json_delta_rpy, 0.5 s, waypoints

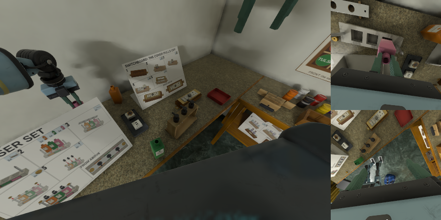R 438 -358 499, 0 0 -100, 0 -100 0, 110. L 619 304 190, 0 0 -100, 38 -92 0, 22. Base. Head -15 50. Camera 147 -20 582, 62 -17 -77, -26 -97 0

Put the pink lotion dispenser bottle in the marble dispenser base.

{"right": {"position": {"x": -0.2, "y": -0.1, "z": -0.4}}, "left": {"position": {"x": 0.3, "y": -1.2, "z": -9.9}, "rotation": {"roll": 0.0, "pitch": -0.1, "yaw": 0.0}, "grip": 0.00}, "base": {"forward": -0.1, "left": 0.2, "turn_left": 0.0}}
